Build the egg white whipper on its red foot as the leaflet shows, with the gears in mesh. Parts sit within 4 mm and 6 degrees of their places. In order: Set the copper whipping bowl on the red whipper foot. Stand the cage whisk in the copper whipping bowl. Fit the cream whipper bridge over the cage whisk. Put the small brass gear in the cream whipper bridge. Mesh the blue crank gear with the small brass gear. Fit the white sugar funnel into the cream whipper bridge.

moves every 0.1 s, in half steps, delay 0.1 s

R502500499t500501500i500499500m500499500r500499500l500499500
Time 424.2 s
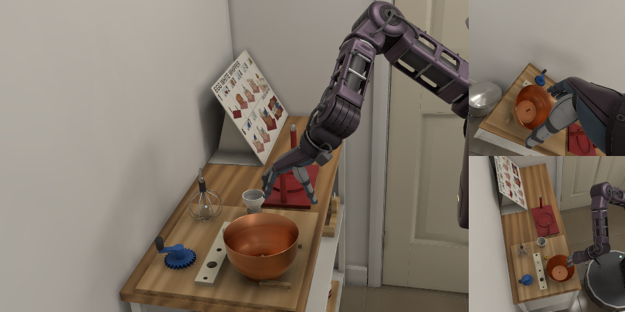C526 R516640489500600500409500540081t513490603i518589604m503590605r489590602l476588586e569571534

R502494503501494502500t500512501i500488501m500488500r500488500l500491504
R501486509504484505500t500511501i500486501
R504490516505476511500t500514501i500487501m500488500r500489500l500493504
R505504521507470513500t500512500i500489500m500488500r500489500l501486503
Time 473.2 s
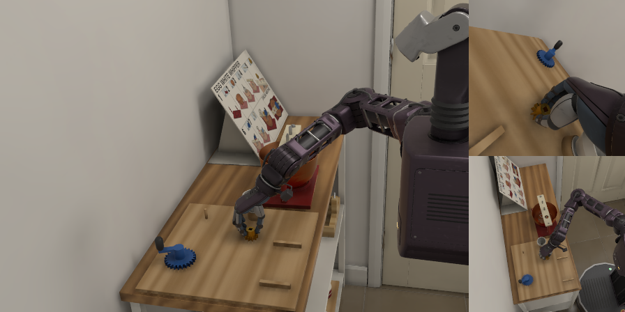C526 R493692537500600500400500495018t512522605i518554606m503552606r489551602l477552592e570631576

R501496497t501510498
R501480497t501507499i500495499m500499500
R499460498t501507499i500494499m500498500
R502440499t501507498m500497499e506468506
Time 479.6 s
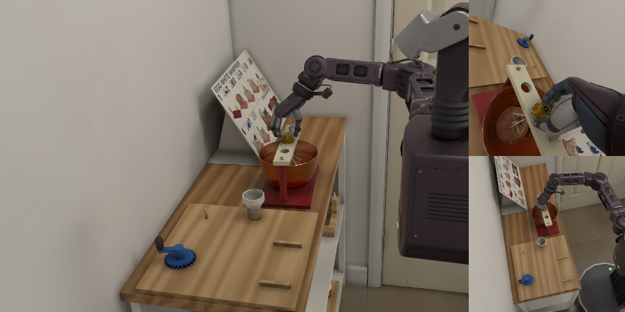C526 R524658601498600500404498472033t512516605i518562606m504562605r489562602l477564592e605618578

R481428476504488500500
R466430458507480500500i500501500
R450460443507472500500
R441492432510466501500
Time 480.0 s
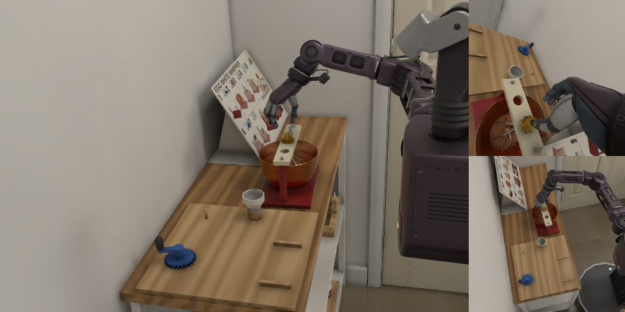C526 R519643595498600504407499462037t512515605i517565606m503565605r489565602l477567592e598616579

R439516429510464501500
R441526428510464501500
R440530426509464504500
R439532429510464506500e445506498
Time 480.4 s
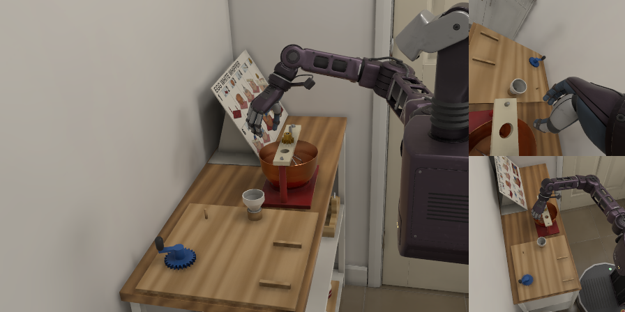C526 R506647581495599511421503439038t512515605i517565606m503565605r489565602l477567592e587617579

R440532431510464506500e444504496
R441530428508464505500
R441530428509464507500
R442530430509464507500
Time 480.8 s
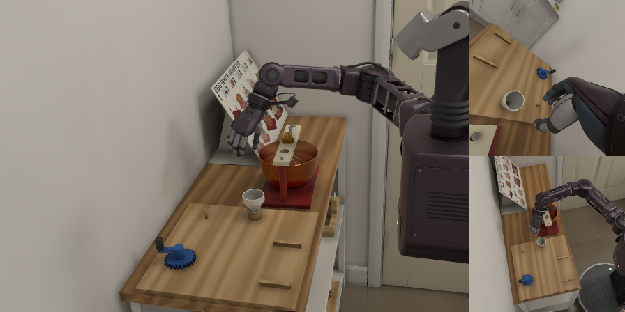C526 R493654566488598515440505420038t512515605i517565606m503565605r489565602l477567592e573619577

R442530430507464508500
R442532430507464508500
R442530430508464509500e433510473
R442530430508464509500
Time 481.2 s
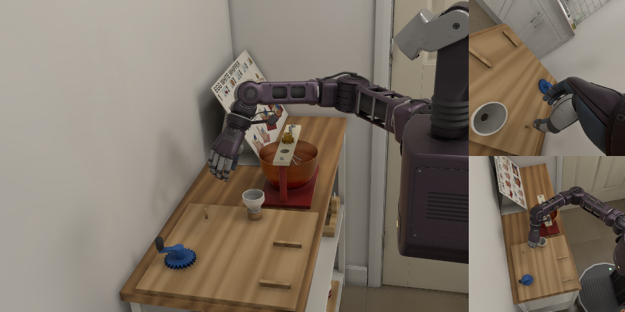C526 R480661551479596516463507407038t512515605i517565606m503565605r489565602l477567592e558622572

R443528431506464510500
R445530430505464509500
R445532430503464510500
R442530430504464511500
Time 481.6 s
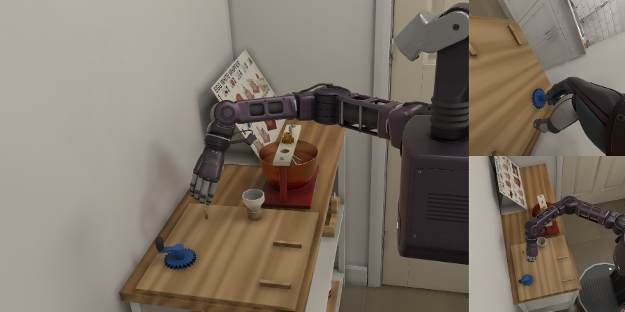C526 R467668537469594513489510401038t512515605i517565606m503565605r489565602l477567592e543626563

R443528431504466511500
R448528436503468510500
R456524445502472508500
R467516459502480508500
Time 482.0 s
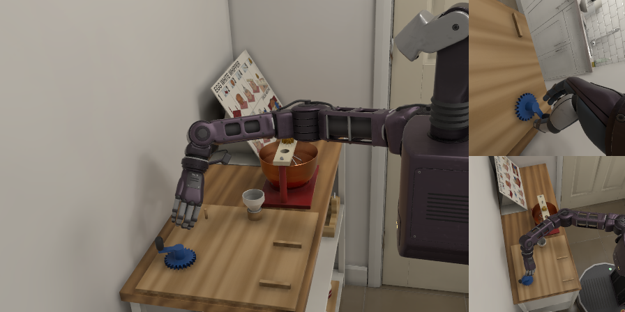C526 R454674523460592506513512402038t512515605i517565606m503565605r489565602l477567592e530630549

R484508477501488506500
hold
hold
hold
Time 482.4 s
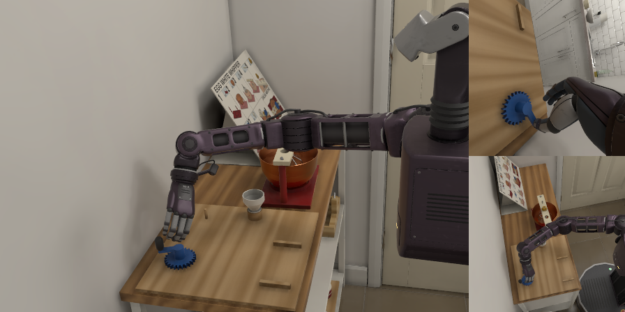C526 R451676519457590503520513403038t512515605i517565606m503565605r489565602l477567592e528631546

R501518497e496502498
R501540497
R499554498
R501554497
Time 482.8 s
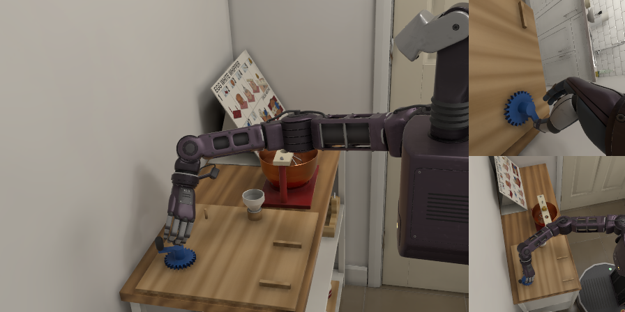C526 R451681519457590503520513403038t512515605i517565606m503565605r489565602l477567592e527634544

R502544499
R502530499
R501514497
hold
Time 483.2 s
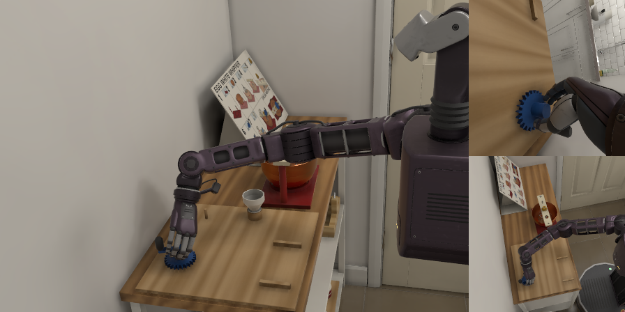C526 R451690519457590503520513403038t512515605i517565606m503565605r489565602l477567592e527637542

hold
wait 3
R503498498
hold
hold
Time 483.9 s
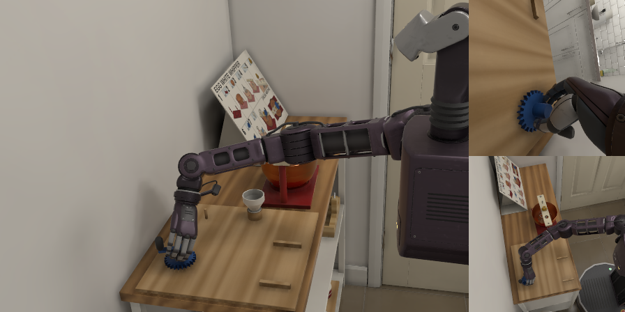C526 R451690519457590503520513403038t512515605i517565606m503565605r489565602l477567592e527637543

hold
Rt500507500i500494500m500494500r500494500l500496500
Rt500513500i500488500m500488500r500488500l500490500
Ri500487500m500488500r500488500l500490500
Rt501504499i500498499m500499499r500494500l500493499
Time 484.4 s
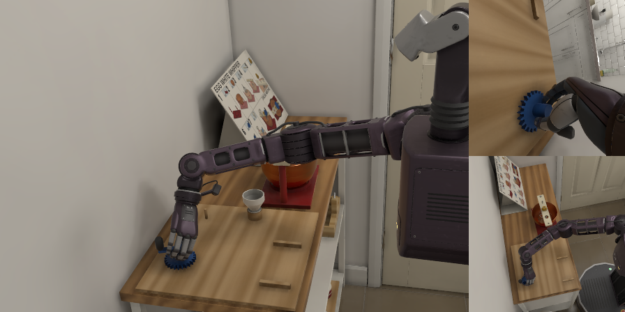C526 R451690519457590503520513403023t512522605i517557606m503557606r489557602l477560592e527637543

Rt501507497i500498498m500502499
Rt501513496i500496498m500501499
R502496499t501512496i500494498m500498499
R502480499t500509498i500493499m500496499r500499500l500498500
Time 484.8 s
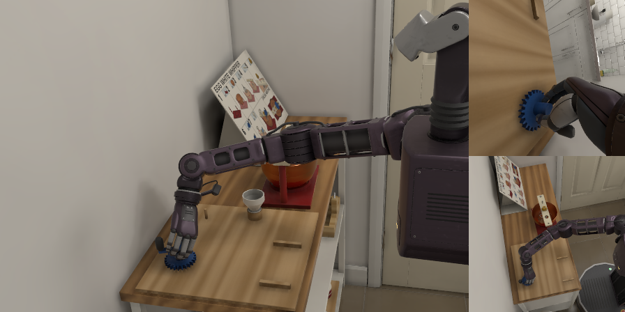C526 R451690519457590503520513403021t513525604i518558605m503558605r489553602l477556591e528637543

R502462499t500506499
R504442500500502500500t500505499
R507426503500506500500t500506498m500497499
R516412516500512500500t501509497e520456542
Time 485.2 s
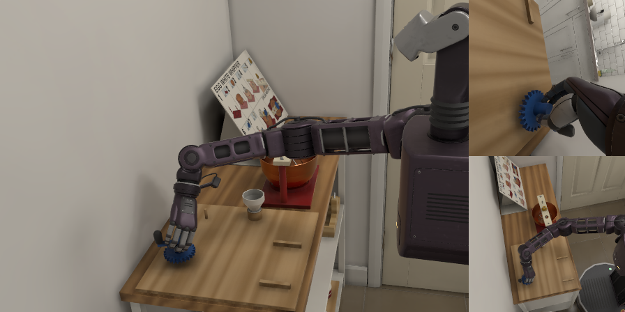C526 R451681520457590504519513403021t512524604i518557605m503557605r489552602l477554591e529632547

R526408529500518500500t501511497e534450554
R540422544500526500500t501512497i499493498m500497499e547456563
R548438553500532500500t501511497
R551460558500536500500t501511497i499492498m501495499r500499500l500499500
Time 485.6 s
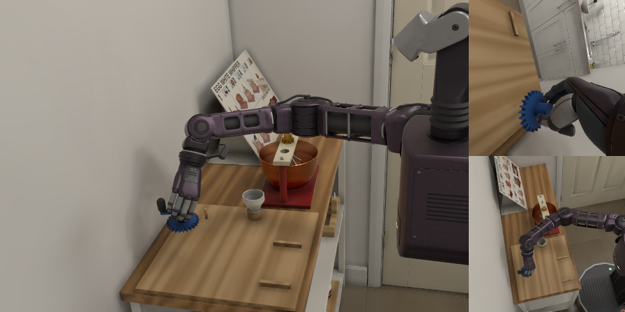C526 R458664527458590511503513401020t512525604i518557605m503557605r489552602l477554591e539623560

R552472560500538500500
R552480560499536498500
R552482560500536500500
R553482562500538500500
